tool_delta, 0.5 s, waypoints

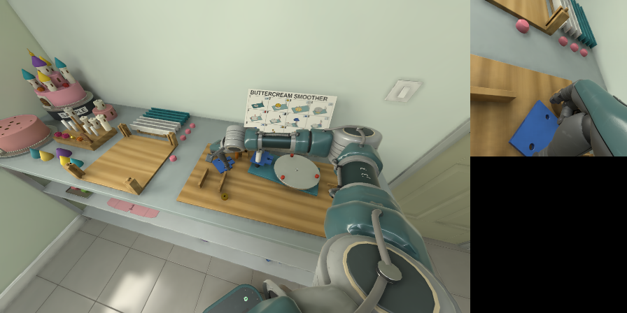R -67 522 474, 7 100 7, -69 0 73, 63, tips 15 -7 125, 15 99 126, 6 44 75, -10 41 66, -21 39 60. Base. Head -29 46. Camera 562, 0 72 69, 100 0 0

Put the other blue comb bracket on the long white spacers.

R501500517499499500499t500500500i500502500m500500500r500500500l500500500 B500500500 E501500
